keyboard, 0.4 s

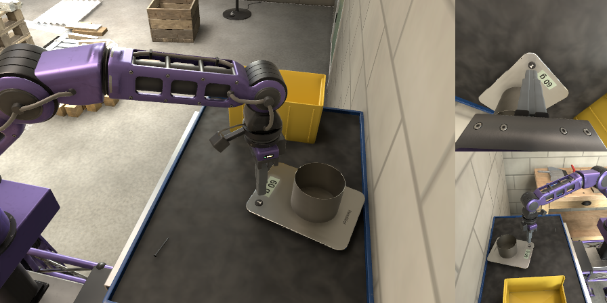R 59 554 490, 3 100 0, -22 1 98, 0. Camera 621, -1 68 74, 100 2 0

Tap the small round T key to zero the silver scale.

> a1 f22 q2 j1
